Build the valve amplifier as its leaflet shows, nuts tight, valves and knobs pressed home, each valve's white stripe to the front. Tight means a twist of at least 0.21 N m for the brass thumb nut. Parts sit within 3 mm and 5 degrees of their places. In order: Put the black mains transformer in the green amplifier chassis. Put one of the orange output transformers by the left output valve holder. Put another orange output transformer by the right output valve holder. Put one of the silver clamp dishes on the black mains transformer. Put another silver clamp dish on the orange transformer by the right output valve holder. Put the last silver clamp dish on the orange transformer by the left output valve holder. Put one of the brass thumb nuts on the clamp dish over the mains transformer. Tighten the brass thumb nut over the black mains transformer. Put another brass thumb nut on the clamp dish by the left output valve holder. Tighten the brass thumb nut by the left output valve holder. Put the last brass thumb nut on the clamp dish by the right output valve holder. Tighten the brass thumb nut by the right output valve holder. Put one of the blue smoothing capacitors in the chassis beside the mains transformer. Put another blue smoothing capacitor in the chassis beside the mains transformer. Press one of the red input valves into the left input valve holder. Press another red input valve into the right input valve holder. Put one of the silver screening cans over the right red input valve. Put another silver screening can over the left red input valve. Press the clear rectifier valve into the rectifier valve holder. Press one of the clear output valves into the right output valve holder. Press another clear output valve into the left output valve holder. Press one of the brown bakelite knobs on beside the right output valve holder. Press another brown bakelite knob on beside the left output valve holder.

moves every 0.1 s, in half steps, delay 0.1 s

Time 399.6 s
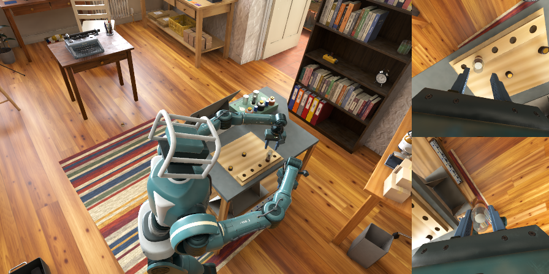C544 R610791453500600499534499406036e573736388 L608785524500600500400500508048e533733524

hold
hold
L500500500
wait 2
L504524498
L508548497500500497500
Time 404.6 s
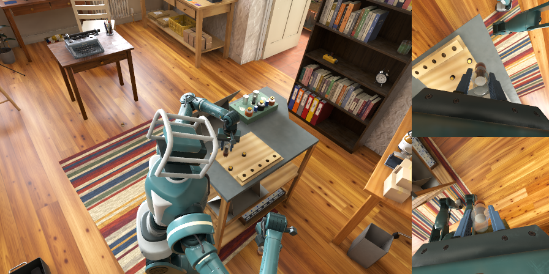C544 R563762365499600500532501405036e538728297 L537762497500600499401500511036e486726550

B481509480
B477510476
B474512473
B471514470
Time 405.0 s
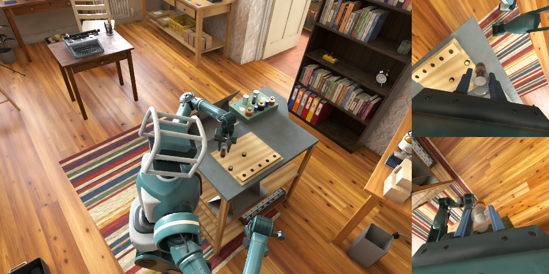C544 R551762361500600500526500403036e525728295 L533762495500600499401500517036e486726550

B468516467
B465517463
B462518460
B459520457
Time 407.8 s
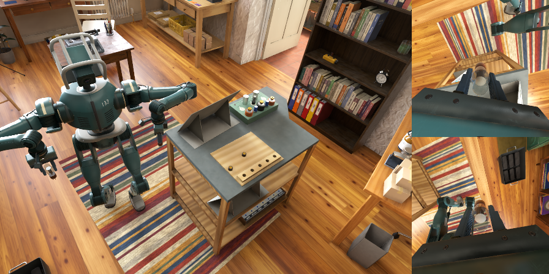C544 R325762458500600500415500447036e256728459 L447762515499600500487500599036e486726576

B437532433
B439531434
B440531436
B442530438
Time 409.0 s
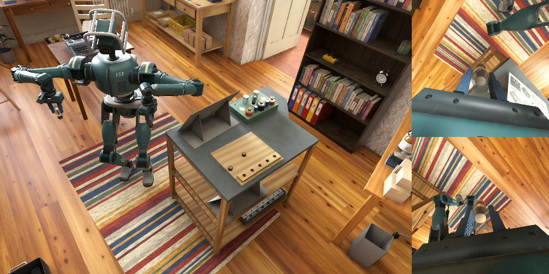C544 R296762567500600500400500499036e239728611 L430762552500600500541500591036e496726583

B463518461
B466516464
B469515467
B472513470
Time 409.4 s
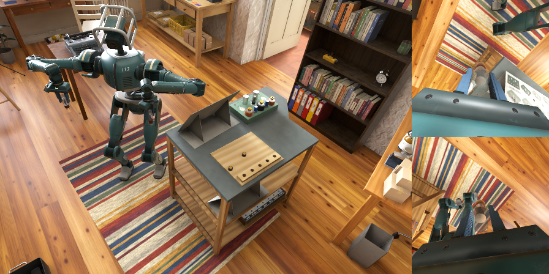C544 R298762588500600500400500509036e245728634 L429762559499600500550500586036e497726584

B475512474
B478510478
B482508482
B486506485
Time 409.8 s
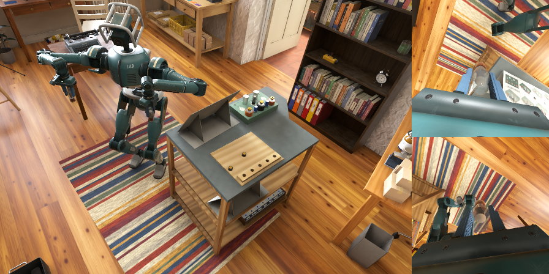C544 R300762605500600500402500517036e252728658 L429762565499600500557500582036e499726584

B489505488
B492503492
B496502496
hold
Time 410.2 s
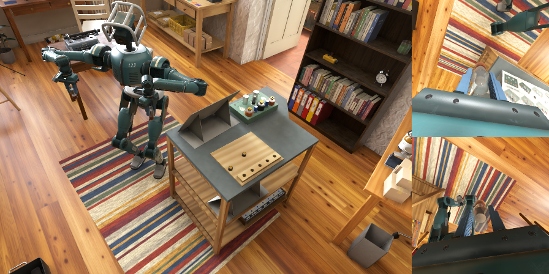C544 R301762610500600500402500520036e255728664 L429762567499600500559500581036e500726584

hold
hold
hold
hold
B498501499
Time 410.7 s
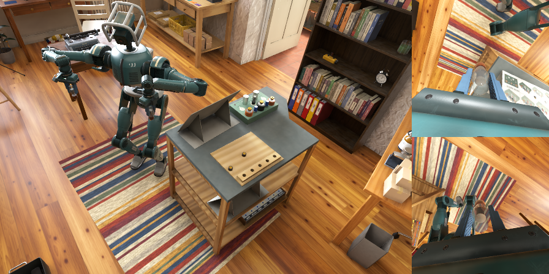C544 R301762610500600500402500520036e255728664 L429762567499600500559500581036e500726584

B493503499
B488506498
B483509496
B478511495
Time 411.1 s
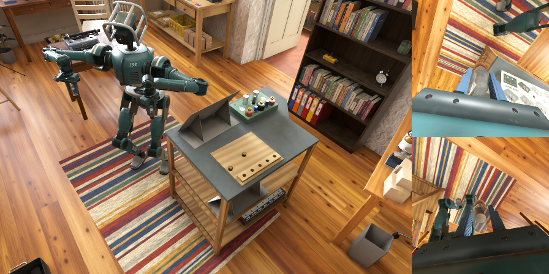C544 R304762613500600501402500520036e259728669 L431762569500600500560500580036e503726587

B473514495
B469516494
B465518492
B461520491
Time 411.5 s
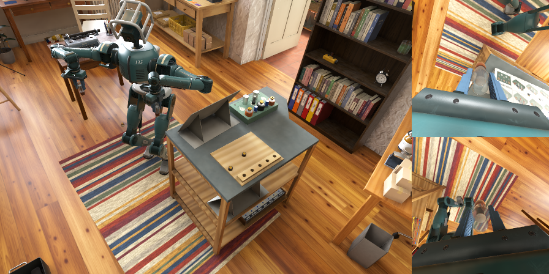C544 R313762624500600501402500522036e269728682 L439762578500600500561500579036e512726595

B457522491
B453523490
B450525490
B447527489
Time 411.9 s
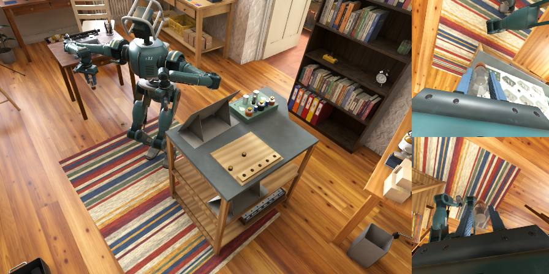C544 R325762639500600501403500525036e281728696 L450762590500600501563500578036e522726604

B444529488
B442530487
B440531487
B438532487
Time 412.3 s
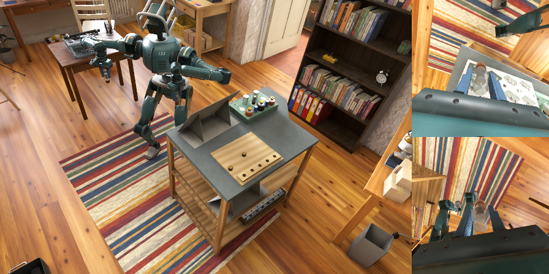C544 R344762660500600500404500528036e302728719 L467762607500600500566500575036e539726618

B436533487
B435533486
B435534486
B434534486
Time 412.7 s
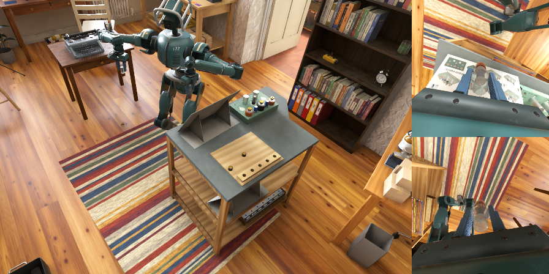C544 R366762684500600500405500532036e327728744 L487762626500600500569500573036e560726634

B434534486
B435533486
B436533487
B437532487
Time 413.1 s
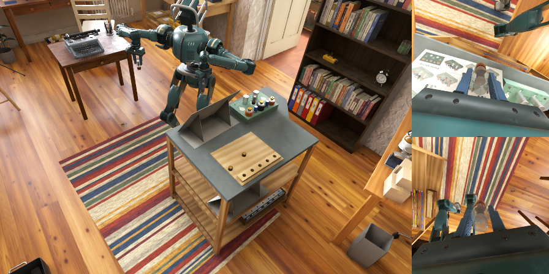C544 R393762710500600500407500536036e360728775 L512762646500600500572500569036e587726653

B438532487
B440531487
B443530488
B445528488
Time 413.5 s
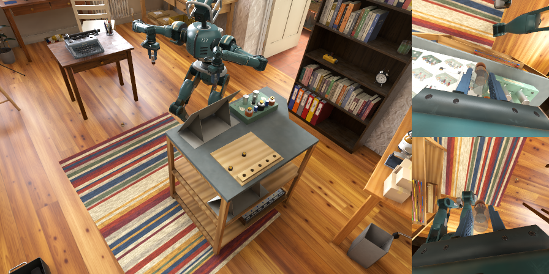C544 R417762731500600500408500540036e386728797 L533762662500600500575500566036e608726666

B448526489
B451525490
B454523490
B458521491
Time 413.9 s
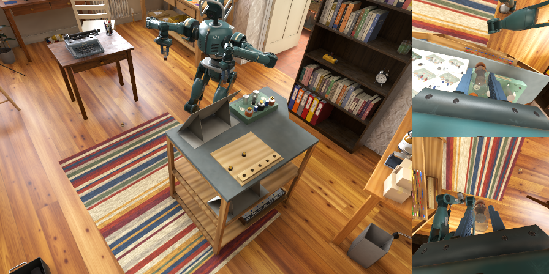C544 R437762748500600500410500543036e408728814 L550762675500600500577500564036e625726676

B462519492
B467517493
B471515494
B475513495
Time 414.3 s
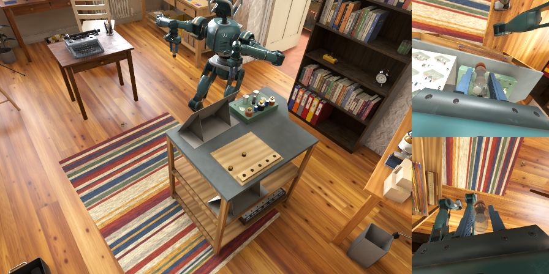C544 R450762758500600500411500545036e420728823 L562762683500600500578500562036e635726681

B480510496
B485508496
B489505497
B494503499
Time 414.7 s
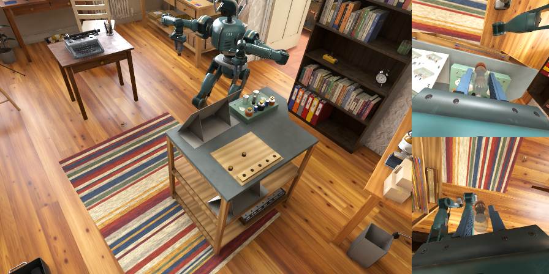C544 R459762764500600500411500546036e429728830 L570762688500600500579500561036e642726685

hold
hold
hold
hold
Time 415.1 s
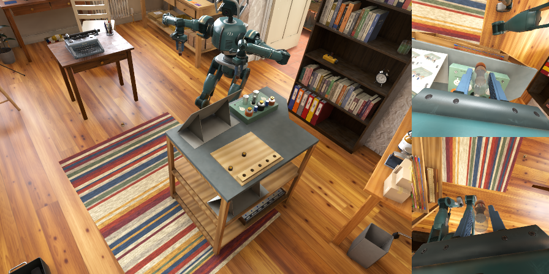C544 R460762765500600501411500546036e431728831 L571762689500600501579500561036e644726686

hold
hold
B500500501
B501501507
B502503518
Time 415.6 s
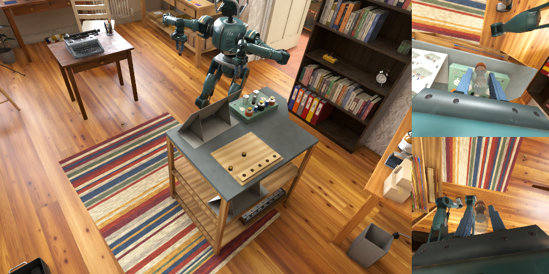C544 R460762765500600500411500546036e431728831 L571762689500600501579500561036e644726686

B502505532
B503508545
B504510555
B505511563
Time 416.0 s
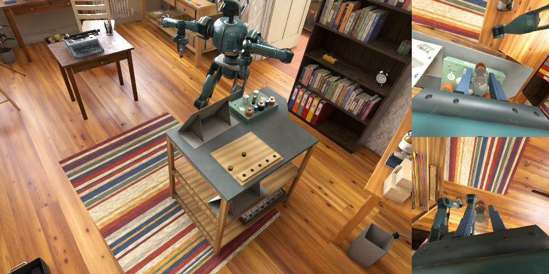C544 R464762755500600500408500538036e429728817 L581762688500600500574500568036e654726692

B505511570
B505512574
B506513574
B506512573
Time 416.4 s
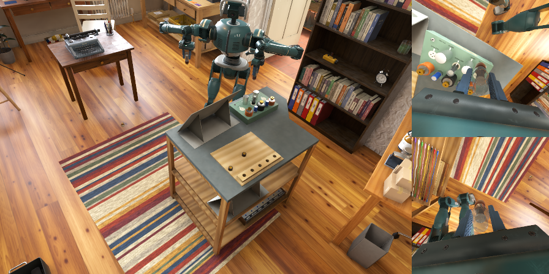C544 R479762728500600501401500516036e431728776 L609762691499600500556500583036e682726714

B505511569
B504511563
B504510555
B504507545
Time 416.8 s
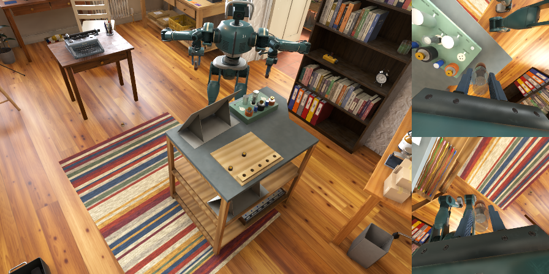C544 R495762710500600501400500497036e438728753 L629762697499600500540500592036e694726730

B503505532
B501503519
hold
hold
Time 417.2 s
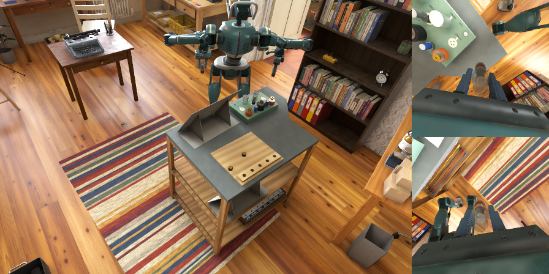C544 R506762701500600501401500487036e444728738 L641762702499600500530500596036e702726742

hold
hold
hold
L497502494500524500500
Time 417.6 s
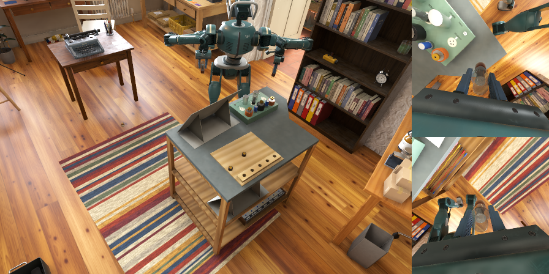C544 R506762701500600500401500487036e444728738 L640762702499600500530500595036e702726742

L494504489500550500500
L492506485500568500500
L491506483500576500500
L489506482500580500500
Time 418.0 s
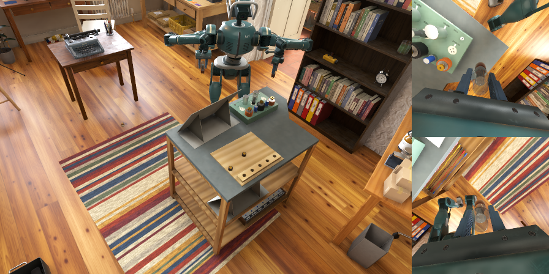C544 R506762701500600500401500487036e444728738 L639763700500600500564500577036e700727738

L489506482500582500500
L491506481500582500500
L491506481500582500500e492500482
L491506483500582500500e494498486
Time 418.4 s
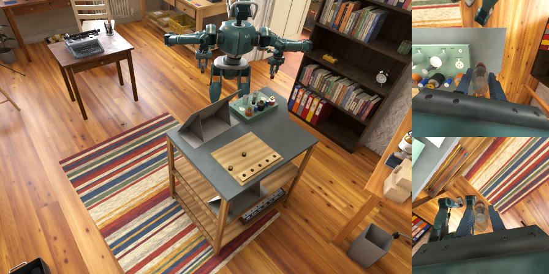C544 R506762701500600500401500487036e444728738 L637764696500600500594500533036e699728735

L491508483500582500500e492500485
L489506482500582500500
L489506482500582500500
L491506483500582500500
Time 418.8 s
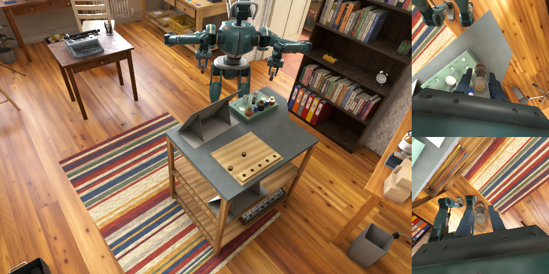C544 R506762701500600500401500487036e444728738 L635766693500600500596500472036e697728731

L492506482500582500500
L491506481501580501500
L489508482501580501500
L489508482500582500500
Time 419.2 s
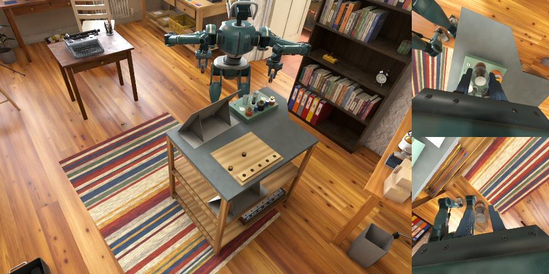C544 R506762701500600500401500487036e444728738 L632767688500600500556500417036e694730726

L489506482500582500500e489498485
L489504482500582500500
L492506482500582500500
L492506482500582500500
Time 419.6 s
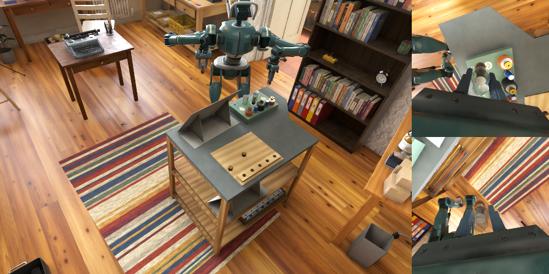C544 R506762701500600500401500487036e444729738 L630769684500600500498500400036e691730723

L489506482500582500500
L489506482500582500500
L491508483501582501500
L492508482501582501500
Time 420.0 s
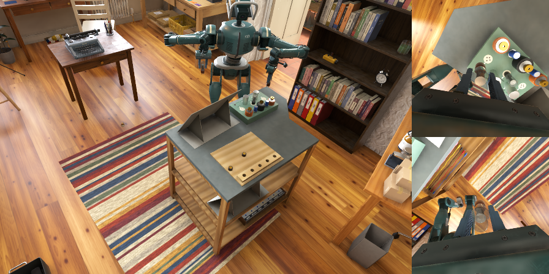C544 R506762701500600500401500487036e444729738 L628770680500600500440500420036e689732720

L491506481500582500500
L489506482500582500500e489500485
L491508483500582500500e489498488
L491524483500574500500
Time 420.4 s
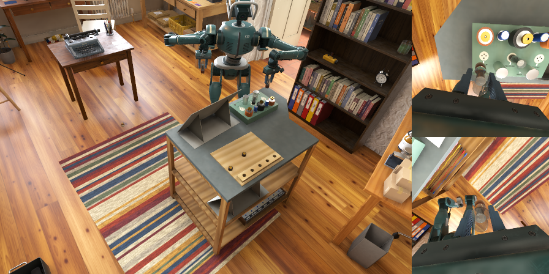C544 R506762701500600500401500487036e444728738 L626772677500600500407500462036e687733718

L492540488500562500500
L495544493500538500500
L497538497500516500500
L500522500
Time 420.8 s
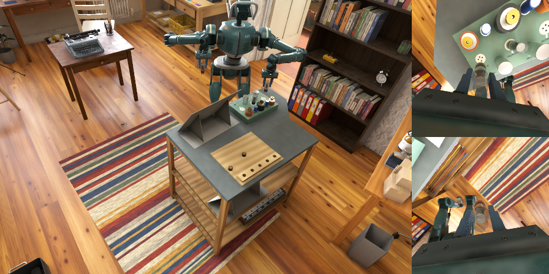C544 R506762701500600500401500487036e444728738 L624779674500600500400500506036e685736716

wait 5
L500500500
hold
hold
L500516500
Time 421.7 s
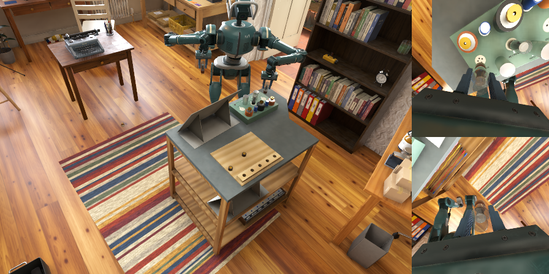C544 R506762701500600500401500487036e444728738 L624782674500600500400500508036e685737716

L500530500
L501536499
L501536499
L501530499500502500500
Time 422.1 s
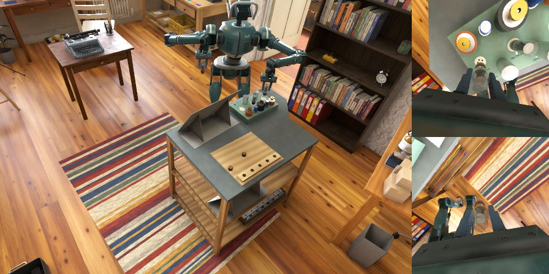C544 R506762701500600500401500487036e444728738 L624788674500600500400500508036e686740717

L500522500
L500518500
L500514500
L500508500
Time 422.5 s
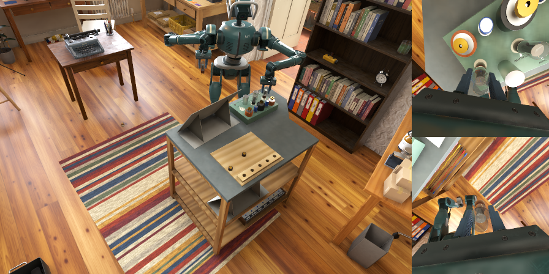C544 R506762701500600500401500487036e444728738 L624793674500600500400500509036e686741717

hold
hold
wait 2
L500502500
L500508500
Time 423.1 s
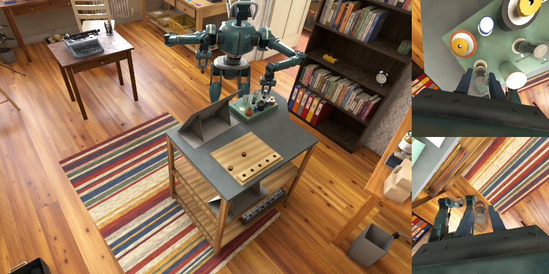C544 R506762701500600500401500487036e444728738 L624794674500600500400500509036e686742717

L500512500
L500510500
L500510500
L500514500
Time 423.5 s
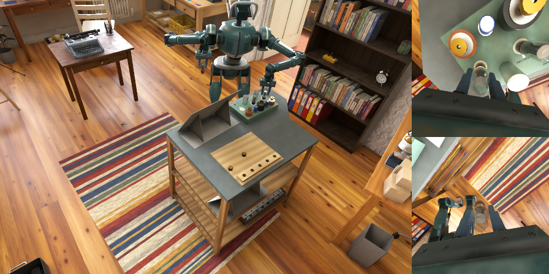C544 R506762701500600500401500487036e444728738 L624795674500600500400500509036e686742717

L500518500
L500524500
L501528501
L501500499500500500500
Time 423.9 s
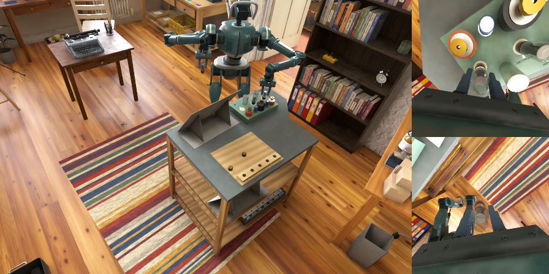C544 R506762702500600500401500487036e444728738 L624796674500600499400500508036e686743717

L500500500503500500500
hold
hold
hold
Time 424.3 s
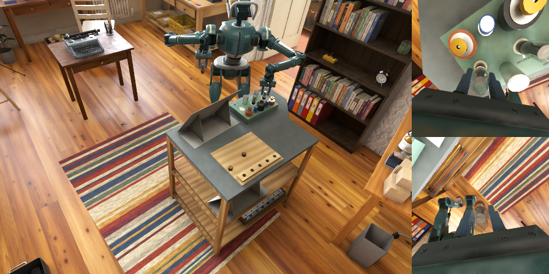C544 R506762701500600500401500487036e444728738 L624796674500600500400500509036e686743717

hold
L500496500
L500492500
L500490500
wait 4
L499498501
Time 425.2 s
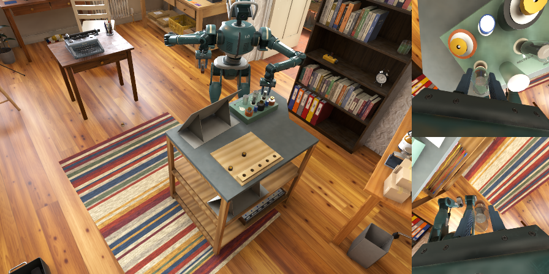C544 R506762701500600500401500487036e444728738 L624796674500600500400500509036e686743717

hold
hold
hold
L500500500
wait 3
L500500500500500500510
L500500500500500500508
hold
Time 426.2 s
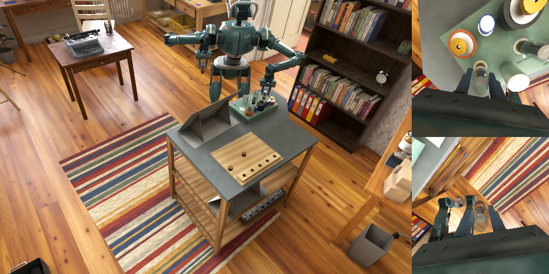C544 R506762701500600500401500487036e444728738 L624796674500600500400499509042e686743717

hold
hold
hold
R512504489500524500500 L500468500
R527508479500548500500 L499432501
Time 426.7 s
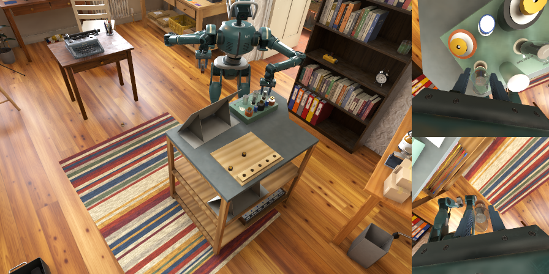C544 R506762701500600500401500489036e444728738 L624795674500600501400500509044e686743717

R538510470500564500500 L502412504
R542510465500574500500 L508410512
R545512465500580500500 L519418533
R545512465500580500500e533490454 L531434555
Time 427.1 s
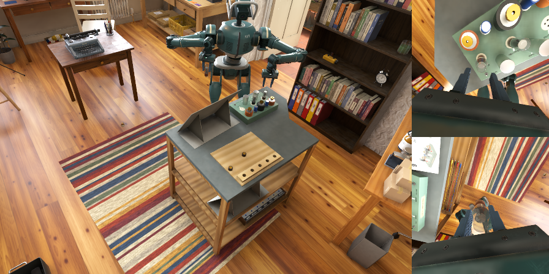C544 R515765693500600501411499546036e451728726 L626774677500600500400500509044e687735718

R545512465499580499500 L539456573
R545510465497580500500 L545476581
R545512465500580500500 L545488581
R545512465500580500500 L540494574
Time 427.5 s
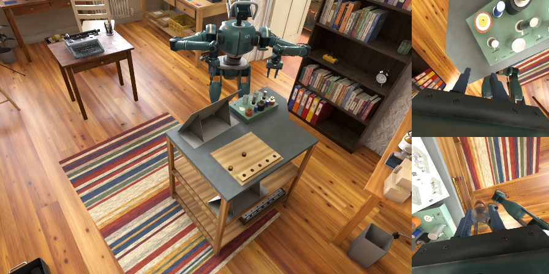C544 R524768686500600500446500584036e456727719 L634768692500600500400500509044e695732728

R545512465500580500500 L528504552
R545512465500580500500 L516510530
R544512464500580500500 L506508514
R544512464499580499500e540494471 L503502506
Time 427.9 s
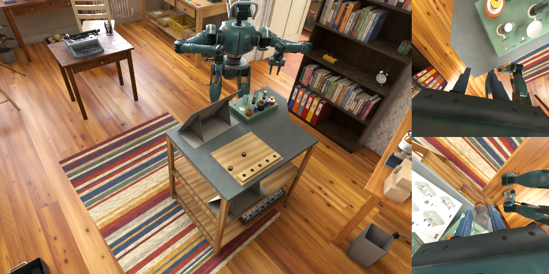C544 R535771677500600501511499599036e467727708 L640769702500600500400500509044e701732740

R544512464499580499500e541492472
R545510465500580500500
R545512465500580500500
R545512465500580500500
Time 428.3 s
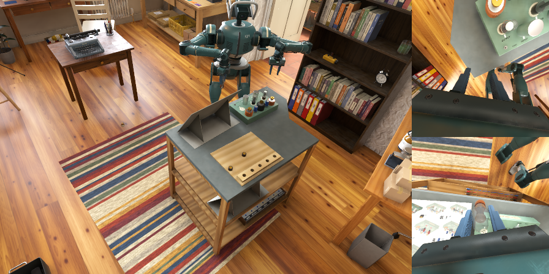C544 R543773670500600501560499580036e474726703 L640768702500600500400500509044e702732741

R545512465500580500500
R545512465500580500500
R544512464500580500500
R544512464500580500500
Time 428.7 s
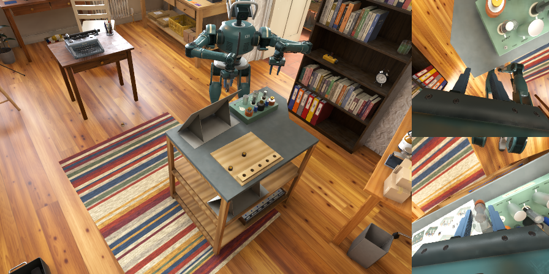C544 R552776662500600500595500532036e485726698 L640769702500600500400500509044e702732741

R545512465499580501500
R545512465500580503500
R545512465500580500500
R545512465500580500500
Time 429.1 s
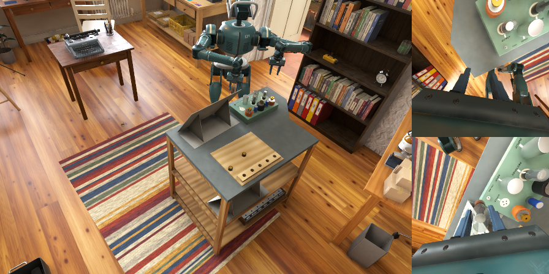C544 R563779653500600500594500465036e500727693 L640769702500600500400500509044e701732741

R544512467500580500500
R545512465500580500500
R545512465500580500500
R545514465500580500500
